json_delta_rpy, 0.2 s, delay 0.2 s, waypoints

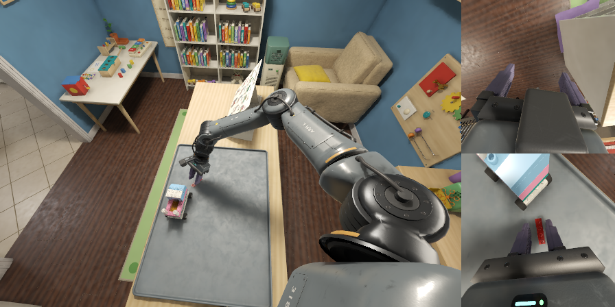R 539 -234 56, 6 48 -88, 99 -13 0, 31. L 207 611 97, 0 0 -100, 0 -100 0, 94. Base. Head -55 58. Camera 200 -57 827, 31 -44 -85, -82 -58 0

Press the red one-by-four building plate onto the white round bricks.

{"right": {"position": {"x": 0.0, "y": 0.0, "z": -7.0}, "rotation": {"roll": -0.2, "pitch": -0.1, "yaw": -0.2}}, "left": {"position": {"x": -0.1, "y": 0.0, "z": 0.1}}, "base": {"forward": 0.2, "left": 0.1, "turn_left": 0.0}, "head": {"pan": 0.3, "tilt": 0.0}}
